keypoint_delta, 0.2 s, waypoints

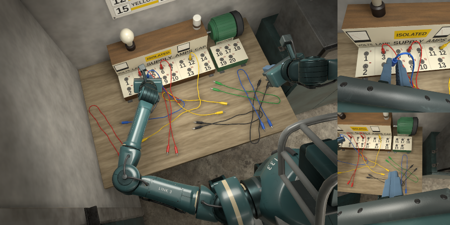R 258 791 416, -24 84 49, 84 -8 54, 0. L -168 1033 524, -13 69 71, 99 13 5, 11. Base. Camera 2051, -7 94 33, 100 8 0

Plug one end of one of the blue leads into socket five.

R500501500496499498504499503 L493521553500485513521493512 B500500500
